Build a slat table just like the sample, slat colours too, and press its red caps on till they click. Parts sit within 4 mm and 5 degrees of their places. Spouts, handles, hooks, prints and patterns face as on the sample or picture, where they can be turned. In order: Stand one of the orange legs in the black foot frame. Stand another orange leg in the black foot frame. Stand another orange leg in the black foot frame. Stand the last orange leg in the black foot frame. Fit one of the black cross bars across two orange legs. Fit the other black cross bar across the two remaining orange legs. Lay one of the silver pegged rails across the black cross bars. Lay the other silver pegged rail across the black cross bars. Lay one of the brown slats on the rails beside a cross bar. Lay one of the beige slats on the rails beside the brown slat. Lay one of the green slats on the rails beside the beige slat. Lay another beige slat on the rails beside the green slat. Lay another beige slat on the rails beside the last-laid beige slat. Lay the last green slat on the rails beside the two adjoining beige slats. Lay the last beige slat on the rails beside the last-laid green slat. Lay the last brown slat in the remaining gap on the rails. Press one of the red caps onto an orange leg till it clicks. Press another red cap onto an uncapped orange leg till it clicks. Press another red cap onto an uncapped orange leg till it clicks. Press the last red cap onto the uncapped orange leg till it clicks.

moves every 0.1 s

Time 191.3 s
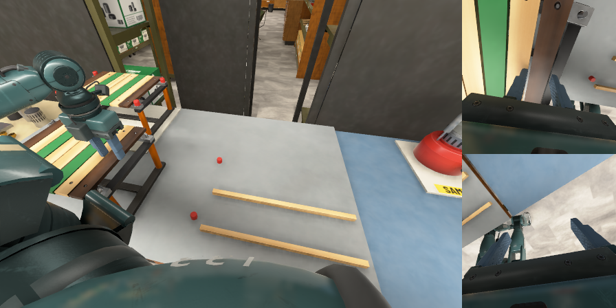C545 R622566249501600500587499451110e624526175 L424589336501600500598499478040e378544276 E530545

hold
hold
hold
L500491500500500500495
L502483500
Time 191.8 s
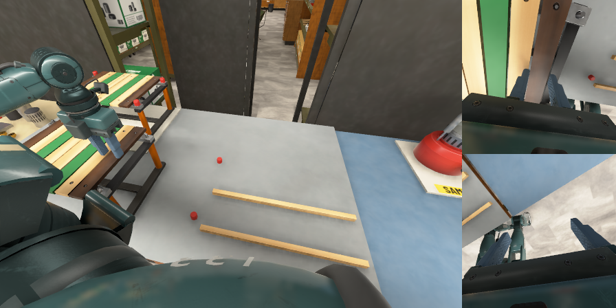C545 R622566249501600500587499451110e625526175 L424586336501600500598499478035e378544276 E530545

L513483501500505500500
L526490503500511500500
L535497505500515500500
L539504506500517500500
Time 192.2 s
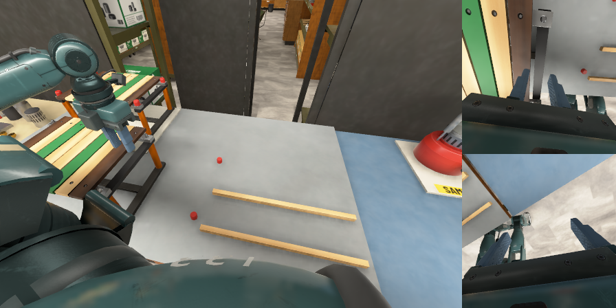C545 R622566249501600500587499451110e624526175 L435583337501600499592499462035e380542285 E530545

L540509508500518500500
L539512509500518500500
L538515511500518500500
L538518513500518500500
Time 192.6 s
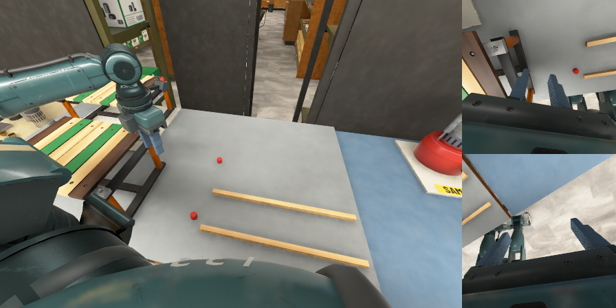C545 R622566249501600500587499451110e625526175 L452589342500600499579499438035e387540300 E530545

L537520515500518499500
L536520515500518499500
L535519517501517500500
Re500500500 L534519519501517500500e529498530
